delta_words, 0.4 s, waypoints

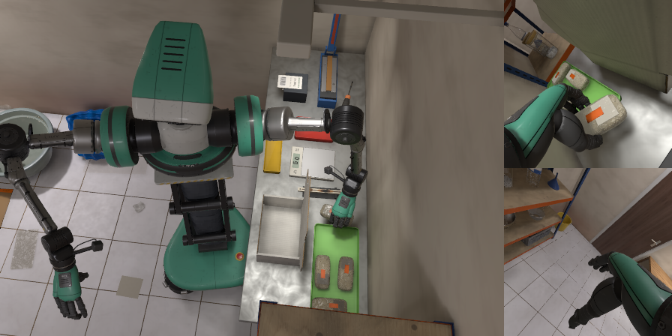R -505 1321 302, 0 100 0, 10 0 -99, 96, tips 15 -12 123, 21 106 124, 4 106 125, -13 107 122, -28 104 102. L 329 1591 667, 8 100 1, 47 -5 88, 50, tips 16 -9 125, 21 -74 125, 4 -74 125, -13 -74 121, -27 -73 109. Base. Camera 1687, 0 87 49, 100 0 0

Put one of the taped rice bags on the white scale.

R right 0 L left 20 down 3 away 146 tipnear 1 cw 12 tipleft 12 close 15t500484499i500508498m500505499r500502500l500500500 B500500500
